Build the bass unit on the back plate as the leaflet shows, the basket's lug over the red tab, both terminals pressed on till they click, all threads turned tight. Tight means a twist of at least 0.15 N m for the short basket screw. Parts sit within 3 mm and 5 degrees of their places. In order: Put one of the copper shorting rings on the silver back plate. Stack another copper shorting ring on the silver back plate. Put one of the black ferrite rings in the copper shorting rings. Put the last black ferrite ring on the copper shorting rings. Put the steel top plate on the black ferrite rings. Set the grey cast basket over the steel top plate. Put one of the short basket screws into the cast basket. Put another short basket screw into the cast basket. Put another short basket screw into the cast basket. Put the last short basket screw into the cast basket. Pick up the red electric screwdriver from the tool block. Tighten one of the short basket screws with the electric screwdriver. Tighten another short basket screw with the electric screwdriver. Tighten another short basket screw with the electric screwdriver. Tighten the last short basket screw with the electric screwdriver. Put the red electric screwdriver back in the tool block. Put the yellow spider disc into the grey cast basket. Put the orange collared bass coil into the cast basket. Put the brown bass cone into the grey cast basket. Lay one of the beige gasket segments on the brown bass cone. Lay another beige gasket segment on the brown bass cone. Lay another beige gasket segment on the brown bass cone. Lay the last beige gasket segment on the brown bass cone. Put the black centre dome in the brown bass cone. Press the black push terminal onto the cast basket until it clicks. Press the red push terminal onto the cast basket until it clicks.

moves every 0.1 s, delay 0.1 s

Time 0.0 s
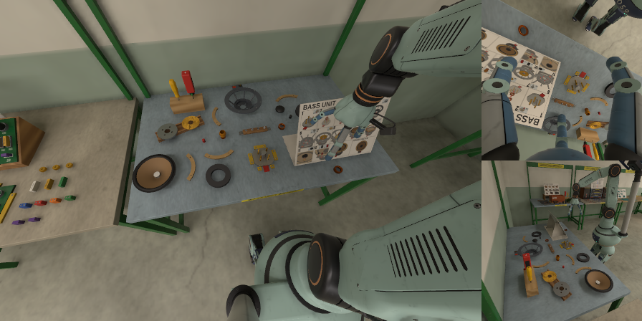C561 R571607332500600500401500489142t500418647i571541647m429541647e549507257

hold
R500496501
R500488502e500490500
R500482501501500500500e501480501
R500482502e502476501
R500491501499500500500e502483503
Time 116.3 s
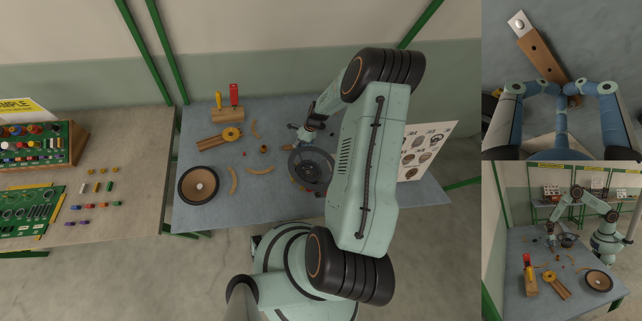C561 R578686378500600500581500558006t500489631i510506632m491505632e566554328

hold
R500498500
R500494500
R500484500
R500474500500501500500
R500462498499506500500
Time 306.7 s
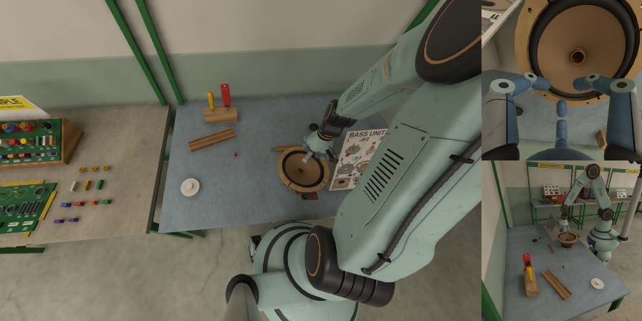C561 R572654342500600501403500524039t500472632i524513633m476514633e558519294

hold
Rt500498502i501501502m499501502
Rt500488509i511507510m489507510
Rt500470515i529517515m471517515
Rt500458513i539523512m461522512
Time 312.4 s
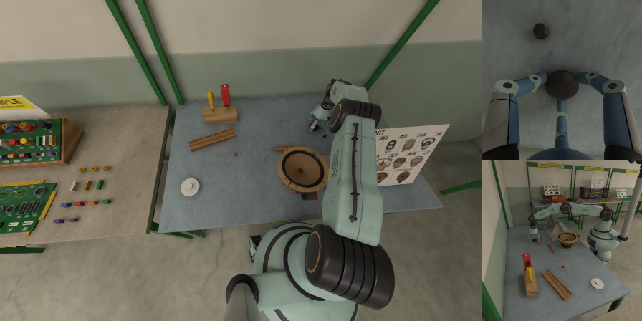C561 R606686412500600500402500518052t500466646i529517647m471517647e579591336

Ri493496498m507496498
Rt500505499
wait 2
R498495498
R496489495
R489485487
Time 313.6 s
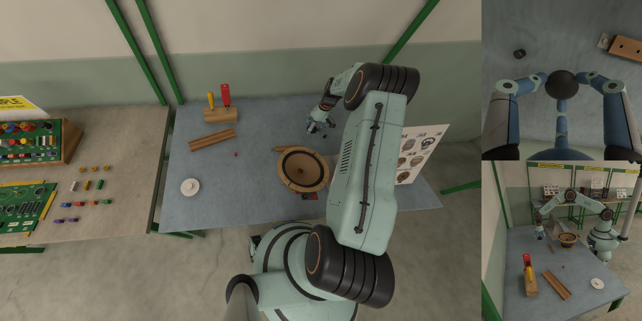C561 R594673397501600501402501518051t500466646i529517646m471517646e573563330

R475473463
R475472462
R477473461
R478474460
R478477458
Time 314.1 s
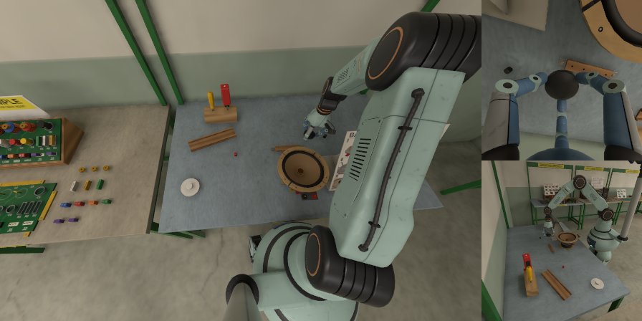C561 R580657374501600501402501518051t500466646i529517646m471517646e563534313

R479481456
R480487455
R481493454
R482501453i493497498m506495498
R483507456
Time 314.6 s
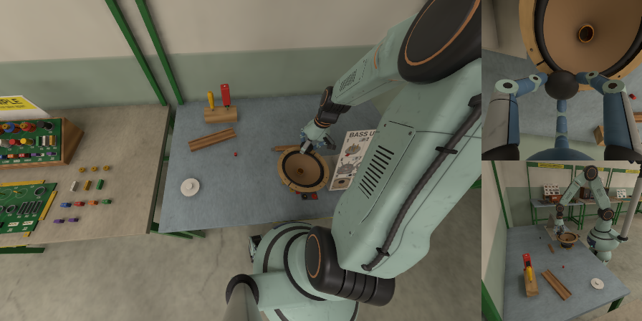C561 R569652348501600501402501518051t500466646i529517646m471516646e557520296

R487509465
R490509474
R495511486
R498512495
R500508499
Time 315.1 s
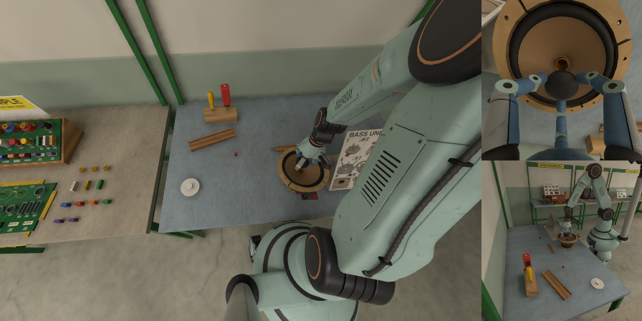C561 R564657336501600500402501518051t500466646i529517646m471516646e556519295

hold
hold
hold
R501505496
R503511492
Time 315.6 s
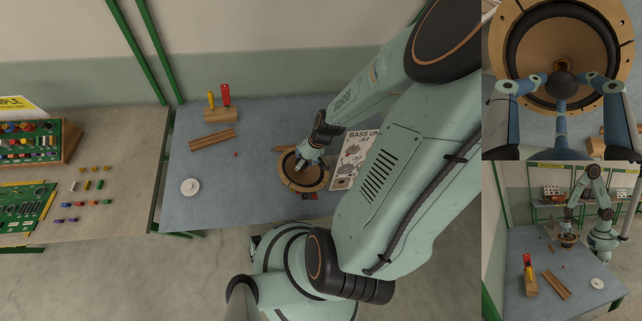C561 R565658336501600500402501518051t500466646i529517646m471516646e556519295

R503513491
R502512492500500499500
R501509495i494496498m507497498
R501506498
hold
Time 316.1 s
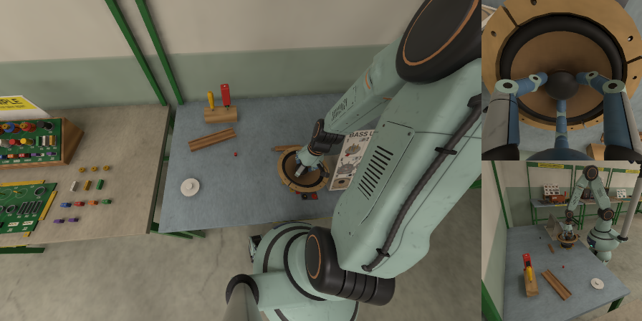C561 R566665332501600500402501518051t500466646i529517646m471516646e557522299

R500501500
hold
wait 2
R500502500
R500504500
R500505500
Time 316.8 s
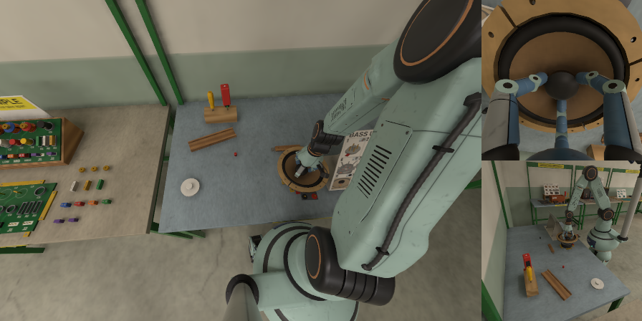C561 R566666332501600500402501518051t500466646i529517646m471516646e557523300

R500504500
R500504500
R500504500
hold
R500500500
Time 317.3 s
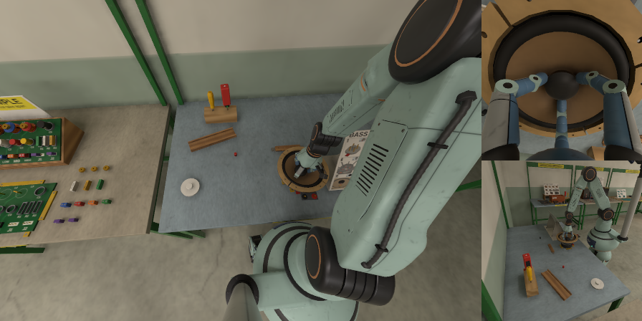C561 R566667332502600500402502518051t500466646i529517646m471517646e558524302

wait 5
Rt500503499i496497499m504497499
R500500500t500501500i499500500m501500500
Rt500498500i502501500m498501500
Rt500496500i503502500m497502500
R500500500t500496500i503502500m497502500
hold
Rt500497500i503502500m497502500
hold
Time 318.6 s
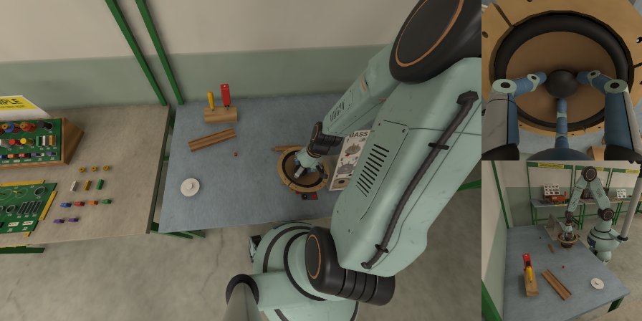C561 R566667332501600500402501518057t500463646i532518646m469518646e558523301

Rt500497500m497502500
R500500500t500497501i503502501m497502501
Rt500497501m497502501
R500500500t500497501m497502501
R500500500i503501501
R500500500
Ri503501500
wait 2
R500491500
R500481500t500504501i496498501m503498501
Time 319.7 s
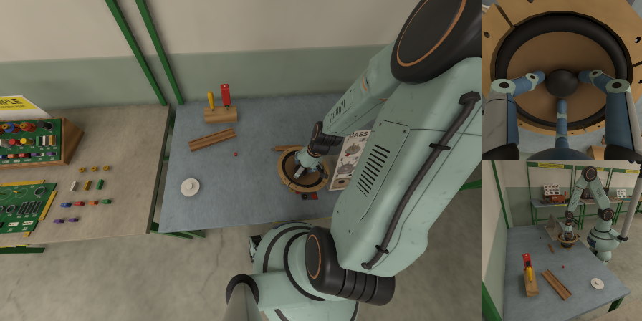C561 R566666332501600500402501518062t500461647i534519646m467519646e557522299

R500480503t500512500i490495500m510494500
R501485508t500513500i490495500m511494500
R503488521i489494500m510494500
R504488534t500510496i487493495m513493495
R507489543t500504500i497498500m503498500
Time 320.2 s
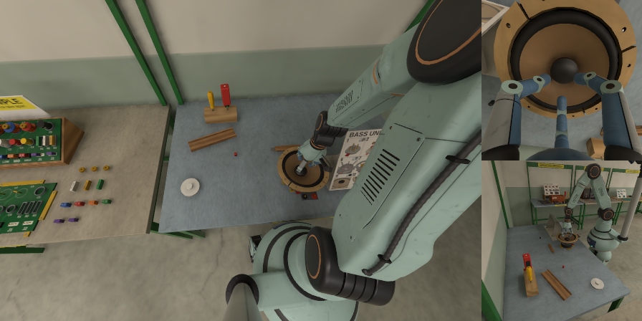C561 R567657339501600500402501518038t500473647i524514647m477513647e556520296

R510489548t500508498i492496497m508495497
R513492549t500512496i486492494m514492493
R517494549501500501500t500498501i502501501m498501501
R521499547i506503503m493504503
R526503545
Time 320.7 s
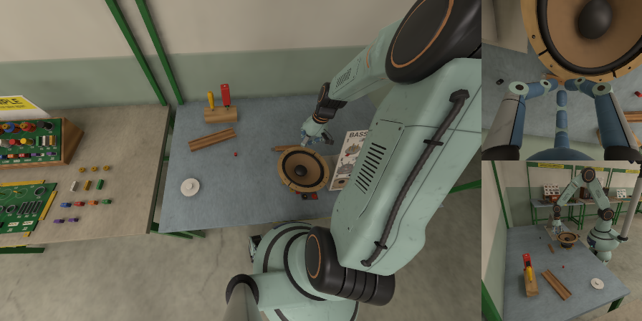C561 R572652362501600500402501518011t500485643i511507642m490506642e559526305

R530509542
R534513537
R537517532
R539520527
R541524523501500500500
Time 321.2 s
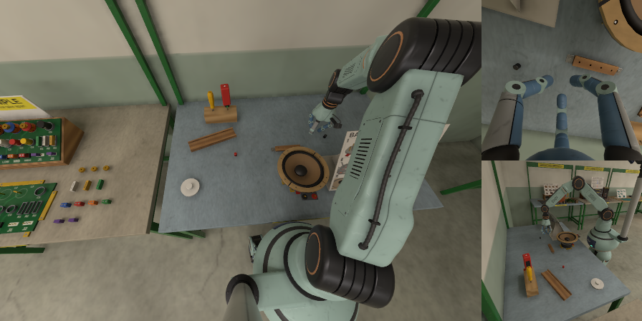C561 R591659385500600499402500518031t500476647i520512646m479512646e571546321

R543526519
R542526515
R540525512
R534522509
R527519506
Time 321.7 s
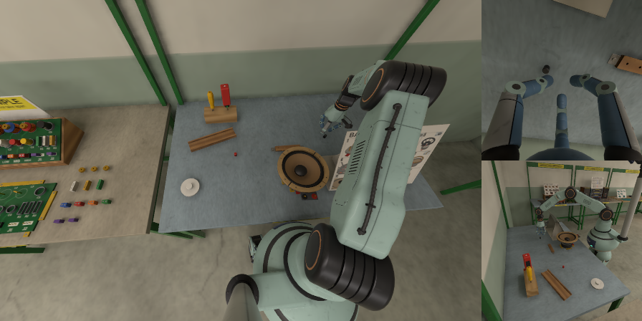C561 R613672394499600500402499518032t500476647i520512646m479512646e584566327

R515516504
R506514501
R501508500
hold
hold
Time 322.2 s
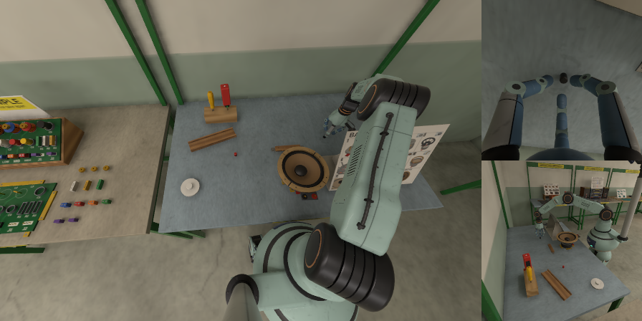C561 R619679396500600500402500518032t500476647i520512646m479512646e586572329

hold
R498509500
R496517500
R497517500
R499511500
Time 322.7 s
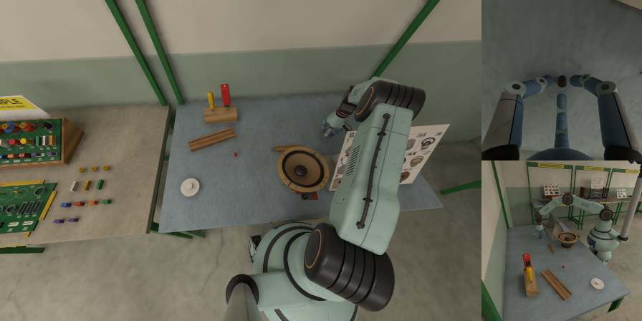C561 R618684396500600500402500518032t500476647i520512646m479512646e586574330

R500506500
hold
hold
Rt500505500i496498500m504498500
hold
Rt500505500i496498500m504498500
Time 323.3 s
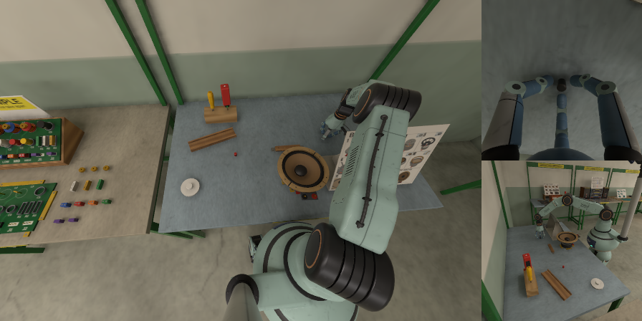C561 R618686396500600500402500518028t500478647i519511646m481511647e586575330

Rt500505500i496498500m504498500
Rt500505500i496498500m504498500
Rt500505500i496498500m504497500
Rt500505500i496497500m504497500
Rt500505500i496497500m504497500
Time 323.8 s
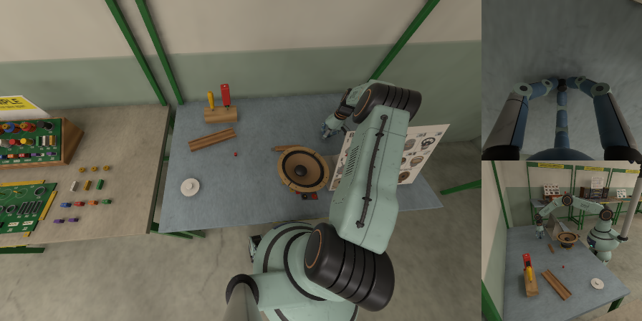C561 R618686396500600500402500518015t500486647i514508647m486508647e586575330

Rt500504498i496497498m504497498
Rt500511493i486492491m514492491
Rt500518488i477487483m523487483
Rt500520487i475486481m526486481
Rt500519489m525486482
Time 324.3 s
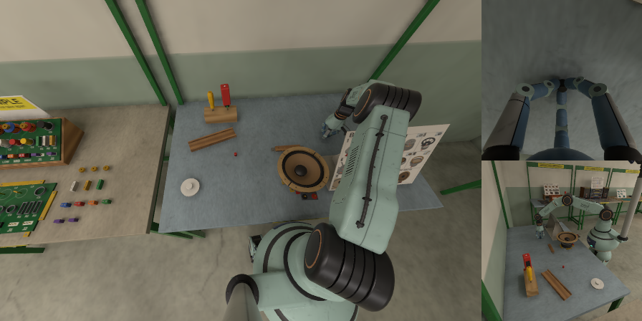C561 R618686396500600500402500518010t500489645i512506646m488506646e586575330

hold
hold
R498495500m525487482
R494490499
R483487497
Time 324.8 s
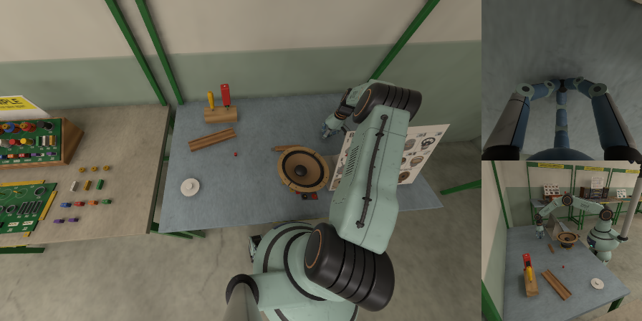C561 R617684396500600500402500518009t500489645i512506646m488506646e585573329

R473487493500499500500
R464483490
R458480487499498501500
R458477484
R460476482500498500500
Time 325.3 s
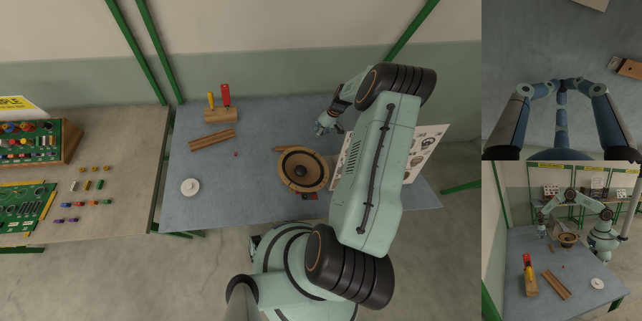C561 R600675391500600500401500516009t500489645i512506646m488506646e575556326

R463474478500498500500
R465472474499498501500
R469471470499498501500
R474472467499498500500
R480472464499498500500
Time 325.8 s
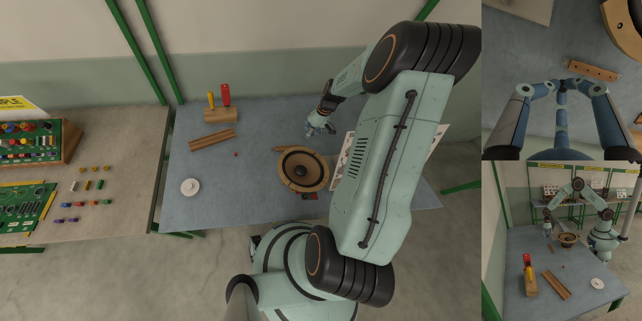C561 R581660377500600501401500513009t500489645i512506646m488506646e564535314

R485473461499498501500i475488482
R491474458499498501500
R496477455
R500482452499498500500
R502487451
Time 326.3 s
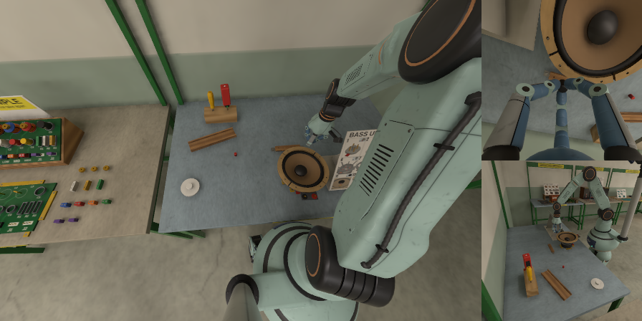C561 R575647354500600501400500509009t500489645i511507646m488506646e559519294

R504494455499499500500
R504501461499499500500
R502505471t500517490m526488481
R501506481
R500504491499499500500
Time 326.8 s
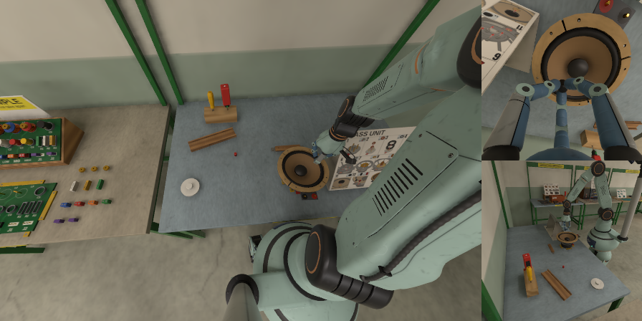C561 R576646333500600501400500507009t500489645i511507646m488507646e558514284

R500502497
R500501500499500500500
R500500500
hold
B499501500
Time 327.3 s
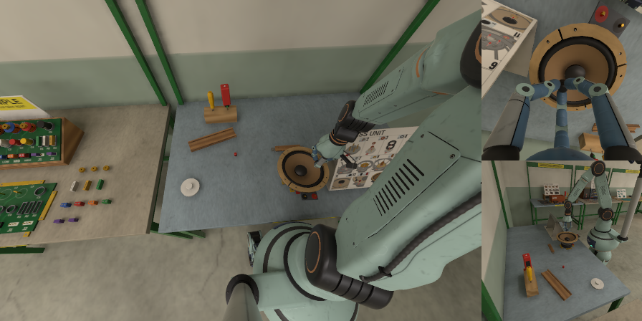C561 R576647331500600500400500506009t500489645i511507646m488507646e558514284

B492505500
B480512500
B467520499
R499498496501500500500 B459526499
B458526500
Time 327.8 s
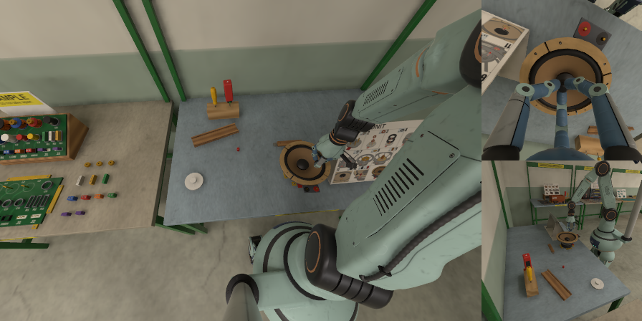C561 R576647332500600500400500506009t500489645i511507646m488507646e558514284

B463522500
R501501502 B474516500
B489507500
hold
hold
